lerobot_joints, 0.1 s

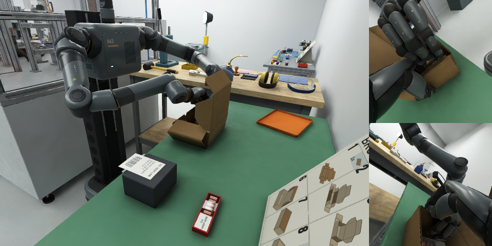R joints 39 35 -48 106 88 -38 -37, 516 113 914, 7 54 -84, 10 83 54, 0, tips 15 45 122, 24 51 124, 6 50 124, -13 51 121. L joints 50 55 -56 94 97 -58 -48, 580 126 845, 3 0 -100, -9 100 0, 3, tips 16 -34 123, 24 -53 124, 6 -54 124, -13 -55 121. Torso joints 638. Base. Camera 948 -728 1275, -47 76 -44, 84 54 3
{"right_j1.pos": 39.0, "right_j2.pos": 34.7, "right_j3.pos": -48.1, "right_j4.pos": 105.5, "right_j5.pos": 87.6, "right_j6.pos": -37.8, "right_j7.pos": -36.7, "right_grip.pos": 0, "right_thumb_x.pos": 15.4, "right_thumb_y.pos": 44.6, "right_thumb_z.pos": 121.7, "right_index_x.pos": 23.8, "right_index_y.pos": 50.5, "right_index_z.pos": 124.2, "right_middle_x.pos": 5.6, "right_middle_y.pos": 49.5, "right_middle_z.pos": 123.9, "right_ring_x.pos": -12.9, "right_ring_y.pos": 51.2, "right_ring_z.pos": 121.1, "left_j1.pos": 50.1, "left_j2.pos": 54.6, "left_j3.pos": -55.5, "left_j4.pos": 94.1, "left_j5.pos": 97.2, "left_j6.pos": -57.9, "left_j7.pos": -48.2, "left_grip.pos": 3, "left_thumb_x.pos": 16.3, "left_thumb_y.pos": -34.2, "left_thumb_z.pos": 122.7, "left_index_x.pos": 24.1, "left_index_y.pos": -53.5, "left_index_z.pos": 123.5, "left_middle_x.pos": 5.6, "left_middle_y.pos": -54.5, "left_middle_z.pos": 123.7, "left_ring_x.pos": -13.2, "left_ring_y.pos": -54.6, "left_ring_z.pos": 121.0, "t1.pos": 637.8, "forward.pos": 0.0, "left.pos": 0.0, "turn_left.pos": 0.0}

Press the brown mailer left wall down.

{"right_j1.pos": 38.9, "right_j2.pos": 33.9, "right_j3.pos": -48.0, "right_j4.pos": 103.8, "right_j5.pos": 89.1, "right_j6.pos": -38.2, "right_j7.pos": -39.3, "right_grip.pos": 0, "right_thumb_x.pos": 21.5, "right_thumb_y.pos": 73.7, "right_thumb_z.pos": 105.2, "right_index_x.pos": 21.8, "right_index_y.pos": 31.0, "right_index_z.pos": 114.2, "right_middle_x.pos": 5.6, "right_middle_y.pos": 40.3, "right_middle_z.pos": 119.2, "right_ring_x.pos": -13.4, "right_ring_y.pos": 52.1, "right_ring_z.pos": 121.1, "left_j1.pos": 50.0, "left_j2.pos": 54.5, "left_j3.pos": -55.6, "left_j4.pos": 94.0, "left_j5.pos": 97.0, "left_j6.pos": -57.8, "left_j7.pos": -48.1, "left_grip.pos": 0, "left_thumb_x.pos": 21.5, "left_thumb_y.pos": -66.5, "left_thumb_z.pos": 107.2, "left_index_x.pos": 23.1, "left_index_y.pos": -35.6, "left_index_z.pos": 114.5, "left_middle_x.pos": 5.6, "left_middle_y.pos": -45.5, "left_middle_z.pos": 119.1, "left_ring_x.pos": -12.3, "left_ring_y.pos": -46.8, "left_ring_z.pos": 117.4, "t1.pos": 637.7, "forward.pos": 0.0, "left.pos": 0.0, "turn_left.pos": 0.0}
